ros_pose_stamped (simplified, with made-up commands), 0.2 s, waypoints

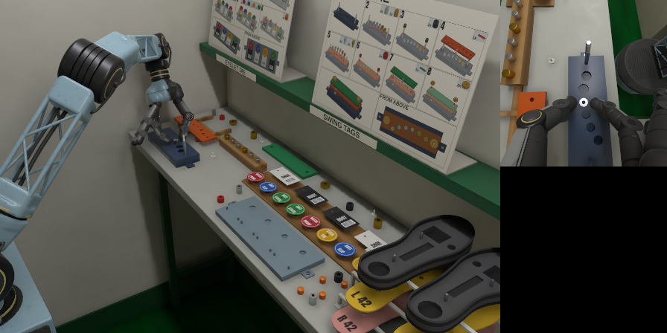R 708 300 52, -6 -47 -88, -99 14 -1, 22, tips 0 -24 176, 30 120 161, 0 22 178, -30 121 160. Base. Camera 68 -1015 783, 50 70 -51, 81 -58 -1
pose: {position: {x: 0.7083, y: 0.2997, z: 0.0516}, orientation: {x: 0.636, y: -0.733, z: 0.163, w: 0.181}}
gripper: {position: 0.0220}
thumb: {thumb_x: 0.0000, thumb_y: -0.0237, thumb_z: 0.1760}
index: {index_x: 0.0303, index_y: 0.1202, index_z: 0.1609}
middle: {middle_x: 0.0000, middle_y: 0.0216, middle_z: 0.1783}
ring: {ring_x: -0.0303, ring_y: 0.1213, ring_z: 0.1601}
base: {forward: 0.0000, left: 0.0000, turn_left: 0.000}

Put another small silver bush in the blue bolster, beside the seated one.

pose: {position: {x: 0.7085, y: 0.2999, z: 0.0523}, orientation: {x: 0.636, y: -0.733, z: 0.163, w: 0.180}}
gripper: {position: 0.0225}
thumb: {thumb_x: 0.0000, thumb_y: -0.0239, thumb_z: 0.1759}
index: {index_x: 0.0303, index_y: 0.1241, index_z: 0.1579}
middle: {middle_x: 0.0000, middle_y: 0.0223, middle_z: 0.1783}
ring: {ring_x: -0.0303, ring_y: 0.1243, ring_z: 0.1578}
